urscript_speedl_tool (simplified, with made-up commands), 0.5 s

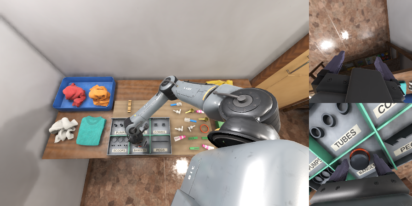R -104 882 113, -1 100 0, 91 1 -41, 74. L -316 751 -343, 0 100 0, -87 0 49, 94. Base. Camera 930, 0 90 43, 100 0 0

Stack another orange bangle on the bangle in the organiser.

right: speedl(in_tool([0.117, 0.162, -0.101, 0.00, 0.00, 0.03]), a=5)
right: rq_move(34)
left: speedl(in_tool([0.000, 0.000, 0.000, 0.00, 0.00, 0.00]), a=5)
left: rq_move(0)
set_base([0.000, 0.000, 0.000])
